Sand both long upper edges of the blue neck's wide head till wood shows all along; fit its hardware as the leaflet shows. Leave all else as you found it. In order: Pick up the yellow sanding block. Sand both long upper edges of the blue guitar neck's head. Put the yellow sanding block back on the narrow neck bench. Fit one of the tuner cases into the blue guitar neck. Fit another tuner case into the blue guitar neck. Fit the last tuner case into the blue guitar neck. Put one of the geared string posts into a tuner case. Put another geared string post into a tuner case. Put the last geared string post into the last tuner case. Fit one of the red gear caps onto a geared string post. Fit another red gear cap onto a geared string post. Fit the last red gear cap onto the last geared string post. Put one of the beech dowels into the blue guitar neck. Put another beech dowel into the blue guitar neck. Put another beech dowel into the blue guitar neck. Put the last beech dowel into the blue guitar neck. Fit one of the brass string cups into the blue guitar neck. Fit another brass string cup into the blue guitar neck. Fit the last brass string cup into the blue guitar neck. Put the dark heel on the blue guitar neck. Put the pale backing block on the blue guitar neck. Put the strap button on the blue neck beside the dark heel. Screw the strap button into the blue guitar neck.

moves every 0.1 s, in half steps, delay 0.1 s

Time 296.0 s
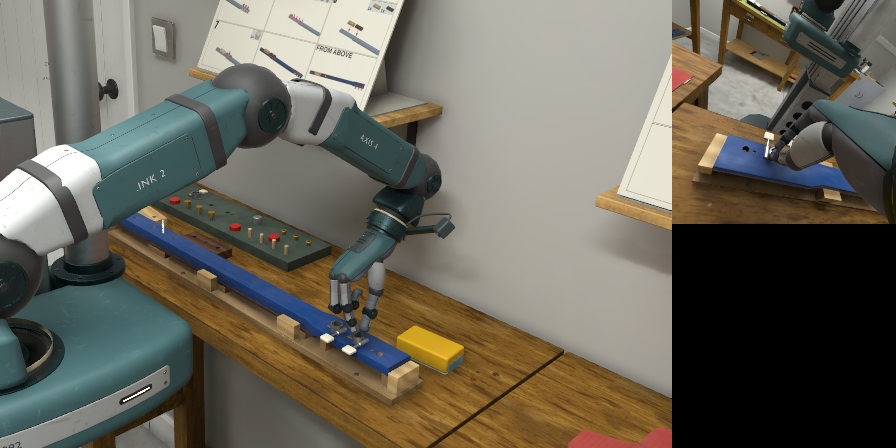C523 R516649502507598480412497453000t515538624i516553625m506543574e477562474

Rt500504500i500498500
R500500500t500501500
R500506500t500510497i501490497m500500499
R500510500t502521491i504477490m500500497
R500512500t503525489i505474488
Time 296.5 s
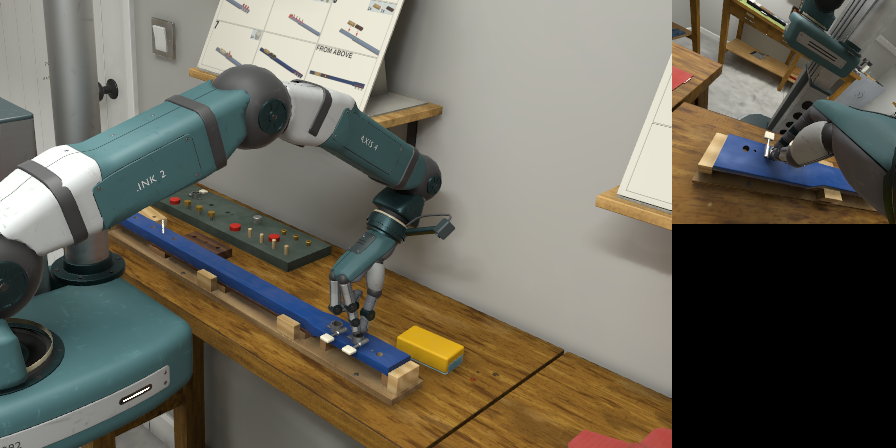C523 R516650502507598480412497453000t515541624i517550625m506543573e478562474

R499514499t502517493i503484493m500500497
R499518499t501508497i501492497m500500497
R499522499t501503498i501498499m500500497
Rt500503499i501499500m500500497
Rt501515494i503487494m500500497
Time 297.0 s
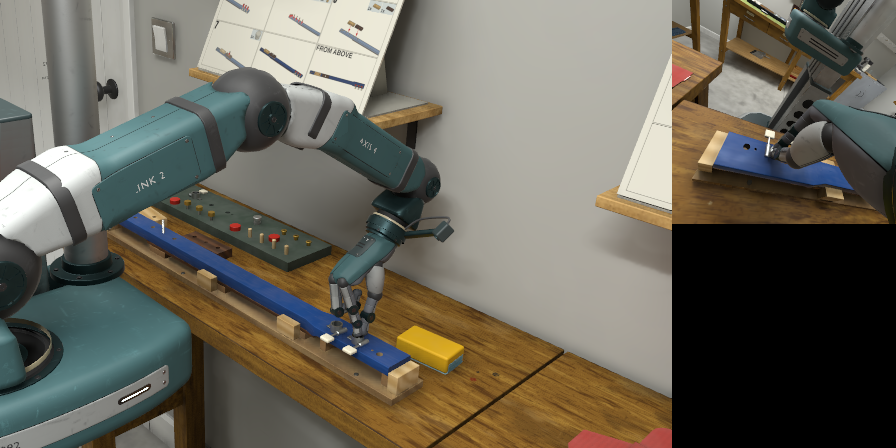C523 R516651502508598480412497453000t516539624i518549625m506543568e478563474

Rt502524490i504479489m500501498
Rt502528488i502475486m500501498
R498516496t502527487
R497502497500504497500t504528487i503474485m500500498
R496490499497510492500
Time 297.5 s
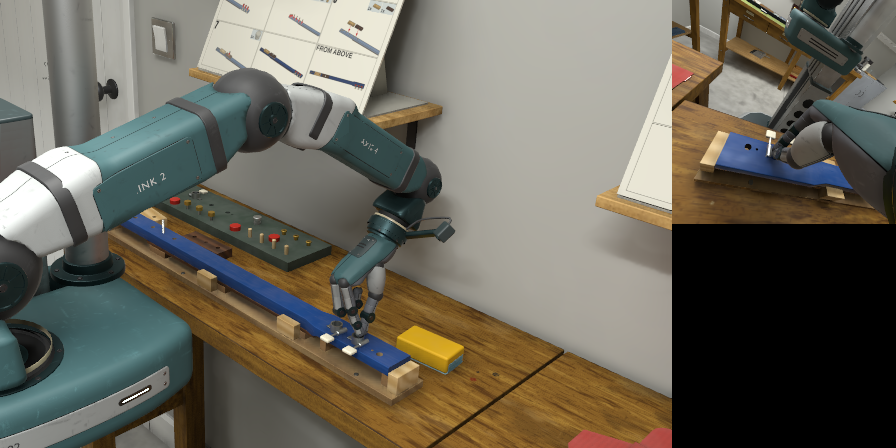C523 R517651502510597479411499455000t511542623i517548624m506544565e478562474

R497486494494528475500t505519492i503483491m500500501
R495488490493546458500t505498499i499505499m500500506
R495494487494560448500t506483502i498519501m500499509
R497496489496566449500t504483502i497519501
R500498489499570452500i498515501
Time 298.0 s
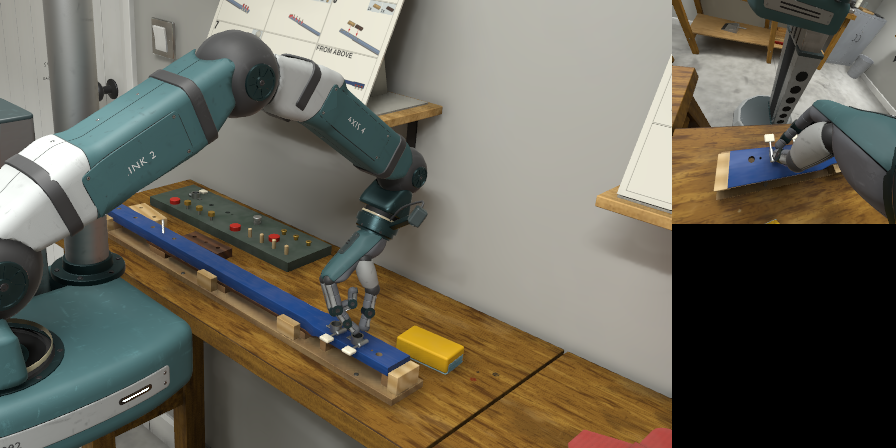C523 R516649500530589466405529492006t515532624i516562625m506543573e473549470

R503498489502572455500m500500502
R504496487506574456500i500502500m500500501
R504496487510578460500
R504496487513580463500
R505496489515582467500
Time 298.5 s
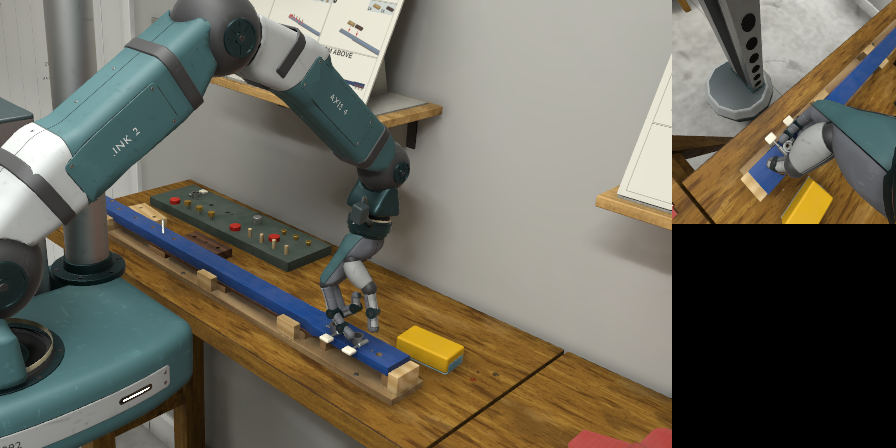C523 R517648497533579448437559551015t515526625i515568625m506543574e468537464

R507494487518582470500
R507494487520582473500
R505494486525584474500
R505494486529584478500
R505492483532584481500
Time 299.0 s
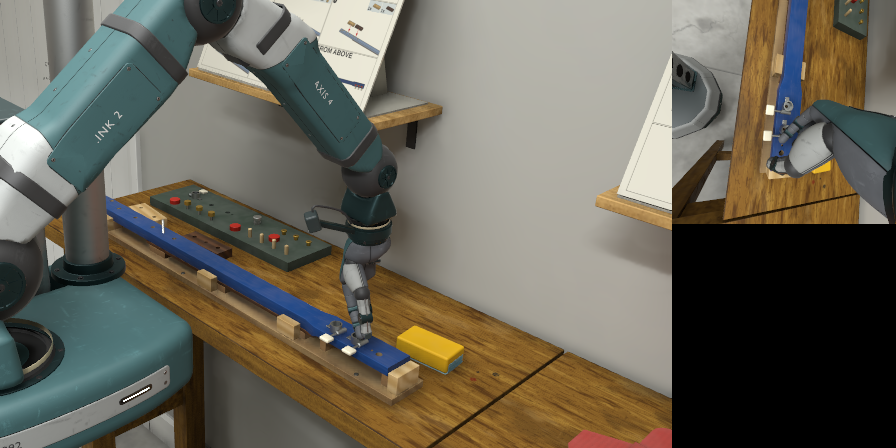C523 R518647493511584447504552585015t515525625i515568625m506543574e464527455

R505492483535584483500
R502492483538584486500
R504494482542582488500
R502494480546578489500
R504494479548576490500
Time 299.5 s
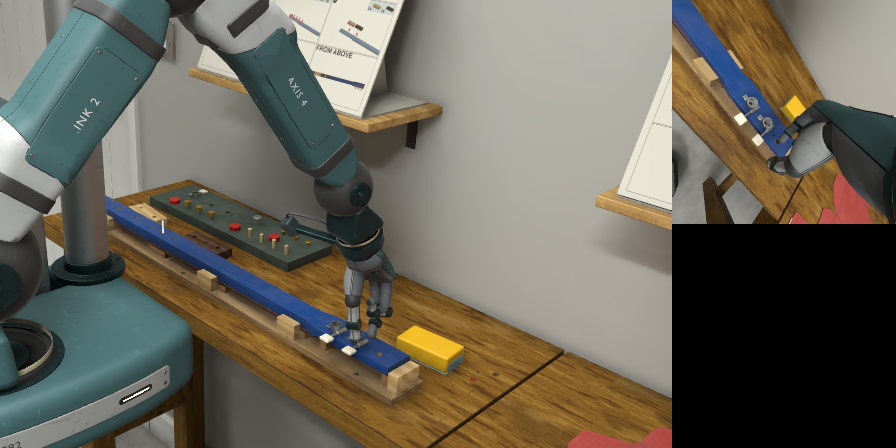C523 R518645490493598484573516566015t515525625i515568625m506543574e459519446

R511494491549570494500
R523496508545558496500
R542498543530532498500
R559498572513508498500
R569498590503496500500
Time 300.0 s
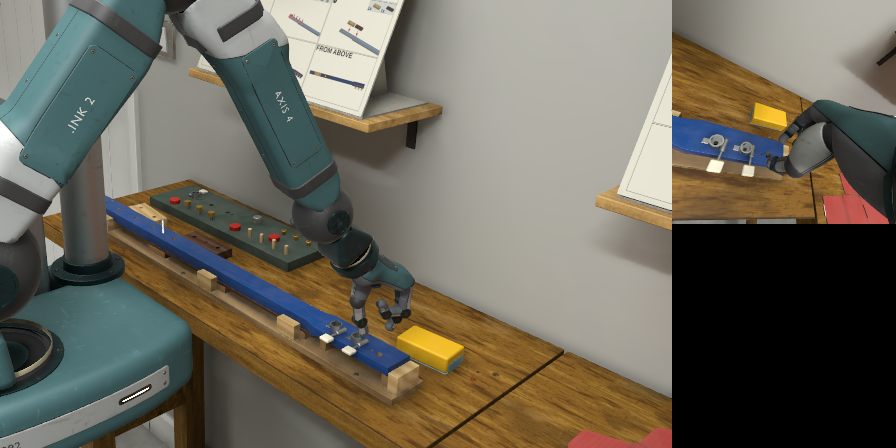C523 R526644498494599513591500541015t515525625i515568625m506543574e461521447

R569498590500492500500
R565496586500492500500
R559496580
R547498564501496499500
R531498543501496499500
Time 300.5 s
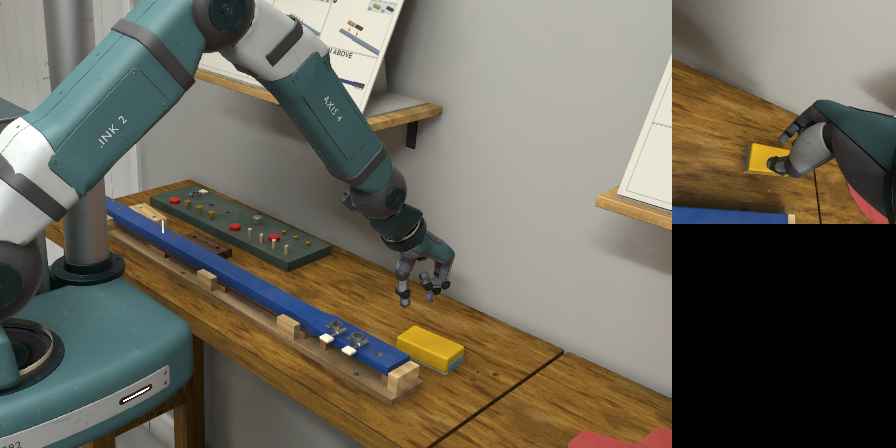C523 R542644519493599512589501545015t515525625i515568625m506543574e469532456

R515498522
hold
hold
hold
B499500500
B495500500
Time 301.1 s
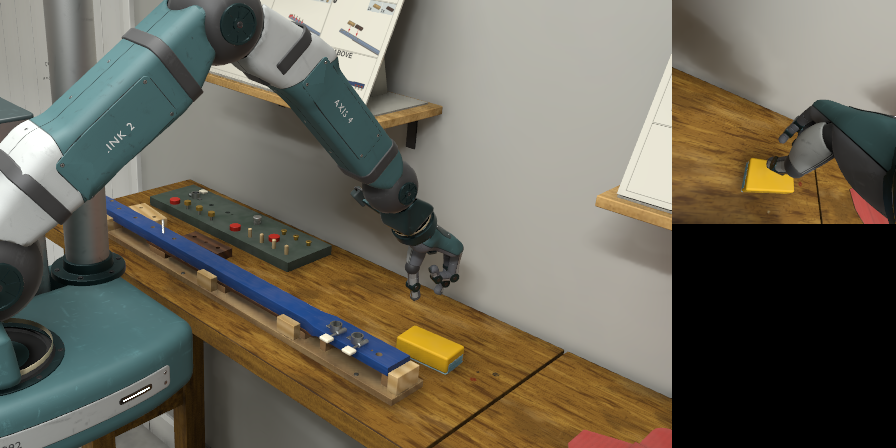C523 R543644521494599512589500546015t515525625i515568625m506543574e470534458

B488500500
B480500500
B473500500
B466500500
B460500500
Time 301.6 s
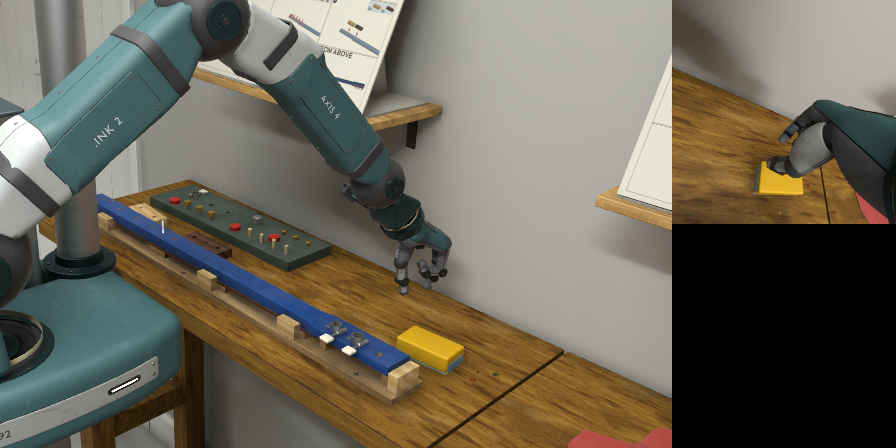C523 R537644528494599512589500546015t515525625i515568625m506543574e463534466

B454500501
B449500501
B444500501
B439500500
B434500500
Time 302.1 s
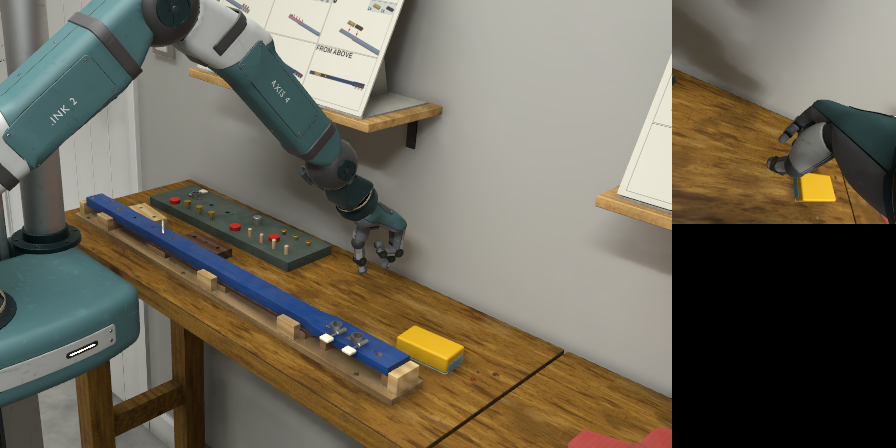C523 R519644546494599512589500546015t515525625i515568625m506543574e444534485

B431500501
B428500501
B426500501
B424500501
B423500501
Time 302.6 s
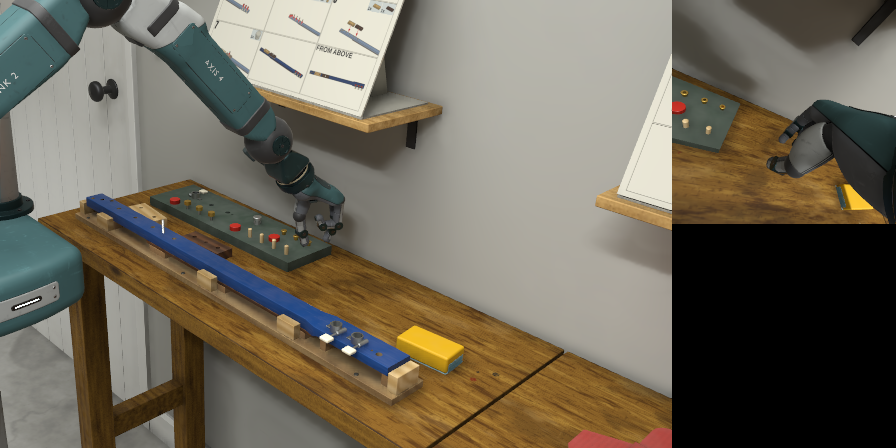C523 R491644575494599512589500546015t515525625i515568625m506543574e418534511

B422500501
B422500500
B422500501
B424500501
B427500501
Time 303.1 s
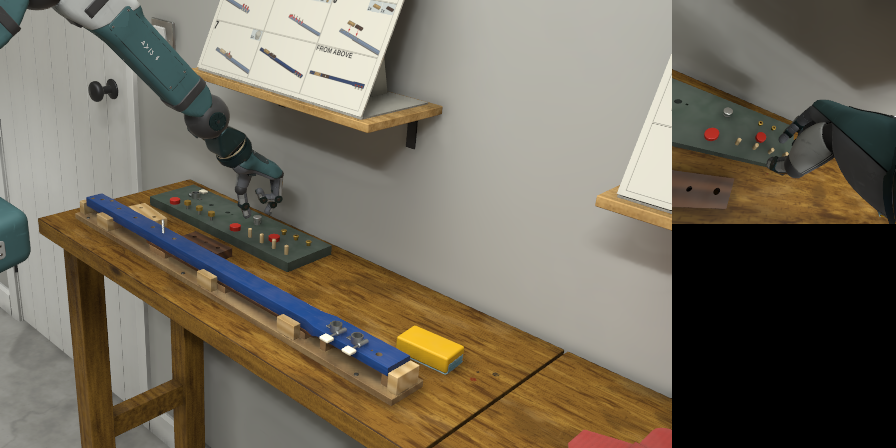C523 R462644603494599512589500546015t515525625i515568625m506543574e390534539

B430500500
B433500500
B436500501
B441500501
B446500501
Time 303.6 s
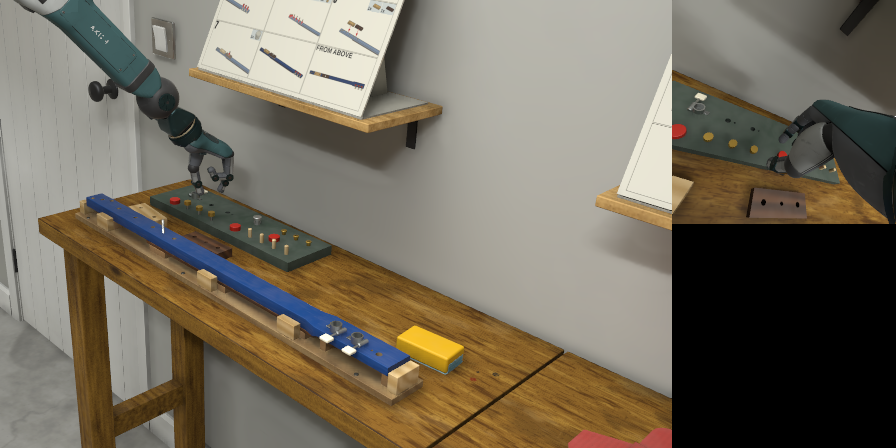C523 R440644625494599512589500547015t515525625i515568625m506543574e366534563

B451500500
B457500500
B463500500
B469500500
B476500500
